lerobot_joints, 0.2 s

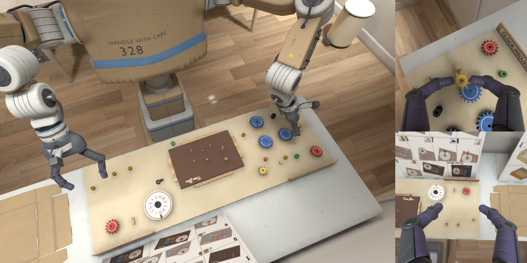R joints 137 40 -121 121 -66 0 -102, 457 -277 1069, 50 0 -87, 0 -100 0, 72, tips 0 -44 146, 0 44 147. L joints 108 35 -132 98 -74 -15 -53, 445 438 892, 22 45 -86, 90 -43 0, 27, tips 0 23 130, 0 -21 130. Torso joints 498. Base. Camera 700 -41 1651, -42 13 -90, 34 94 -2
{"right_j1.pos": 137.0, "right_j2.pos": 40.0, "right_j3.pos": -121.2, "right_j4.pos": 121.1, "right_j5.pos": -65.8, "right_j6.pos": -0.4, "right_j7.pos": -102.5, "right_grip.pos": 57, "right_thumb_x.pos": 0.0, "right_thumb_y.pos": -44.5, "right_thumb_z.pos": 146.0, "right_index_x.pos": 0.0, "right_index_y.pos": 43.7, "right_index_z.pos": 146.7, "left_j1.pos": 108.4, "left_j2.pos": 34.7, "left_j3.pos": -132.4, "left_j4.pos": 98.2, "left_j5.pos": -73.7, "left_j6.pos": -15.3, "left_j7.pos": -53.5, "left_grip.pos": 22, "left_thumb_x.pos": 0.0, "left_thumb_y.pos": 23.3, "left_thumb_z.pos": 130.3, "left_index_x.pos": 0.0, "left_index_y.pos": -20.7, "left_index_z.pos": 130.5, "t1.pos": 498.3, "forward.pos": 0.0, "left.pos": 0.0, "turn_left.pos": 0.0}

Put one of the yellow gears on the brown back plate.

{"right_j1.pos": 136.9, "right_j2.pos": 40.0, "right_j3.pos": -121.3, "right_j4.pos": 121.0, "right_j5.pos": -65.8, "right_j6.pos": -0.4, "right_j7.pos": -102.5, "right_grip.pos": 57, "right_thumb_x.pos": 0.0, "right_thumb_y.pos": -44.7, "right_thumb_z.pos": 146.0, "right_index_x.pos": 0.0, "right_index_y.pos": 44.1, "right_index_z.pos": 146.7, "left_j1.pos": 112.0, "left_j2.pos": 33.9, "left_j3.pos": -130.4, "left_j4.pos": 110.5, "left_j5.pos": -73.9, "left_j6.pos": -19.1, "left_j7.pos": -57.5, "left_grip.pos": 10, "left_thumb_x.pos": 0.0, "left_thumb_y.pos": 14.6, "left_thumb_z.pos": 126.4, "left_index_x.pos": 0.0, "left_index_y.pos": -6.8, "left_index_z.pos": 124.1, "t1.pos": 498.3, "forward.pos": 0.2, "left.pos": 0.2, "turn_left.pos": 0.0}
